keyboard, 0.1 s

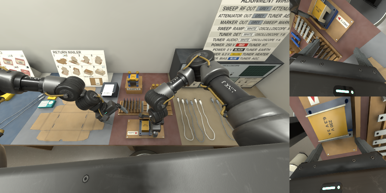R 63 629 209, 0 100 0, 1 0 100, 103. L -160 548 242, 46 89 0, -80 41 -43, 110. Base. Head -4 54. Camera 669, 0 81 59, 100 0 0

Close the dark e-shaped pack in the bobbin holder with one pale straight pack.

R> x40 L> a3 w4 k4 q10 j2
